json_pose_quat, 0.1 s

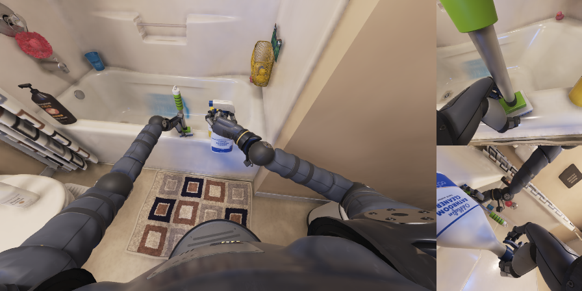R 536 -100 762, 99 -14 0, 14 99 0, 45, tips 16 17 124, 25 76 125, 8 80 125, -10 43 56, -22 42 51. L 714 83 499, -2 -38 -92, -100 1 2, 48, tips 15 -15 124, 21 -78 125, 4 -77 126, -13 -78 122, -28 -89 109. Base. Head -10 54. Camera 123 -13 1138, 58 -10 -81, -17 -99 0
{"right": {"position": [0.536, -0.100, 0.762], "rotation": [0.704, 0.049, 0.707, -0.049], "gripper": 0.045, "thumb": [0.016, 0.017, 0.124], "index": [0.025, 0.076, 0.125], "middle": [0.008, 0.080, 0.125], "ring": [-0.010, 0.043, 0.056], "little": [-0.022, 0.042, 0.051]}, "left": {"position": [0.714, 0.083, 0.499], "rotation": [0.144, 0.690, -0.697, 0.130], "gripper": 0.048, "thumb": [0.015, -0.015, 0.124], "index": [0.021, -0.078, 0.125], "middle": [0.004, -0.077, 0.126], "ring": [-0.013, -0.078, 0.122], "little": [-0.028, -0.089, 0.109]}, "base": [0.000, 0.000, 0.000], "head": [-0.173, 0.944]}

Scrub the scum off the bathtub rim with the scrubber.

{"right": {"position": [0.536, -0.100, 0.763], "gripper": 0.031, "thumb": [0.015, 0.043, 0.117], "index": [0.023, 0.063, 0.122], "middle": [0.007, 0.066, 0.122], "ring": [-0.011, 0.042, 0.056], "little": [-0.021, 0.041, 0.051]}, "left": {"position": [0.723, 0.104, 0.497], "rotation": [0.132, 0.692, -0.699, 0.121], "gripper": 0.033, "thumb": [0.018, -0.050, 0.114], "index": [0.021, -0.056, 0.120], "middle": [0.004, -0.066, 0.123], "ring": [-0.012, -0.075, 0.121]}}
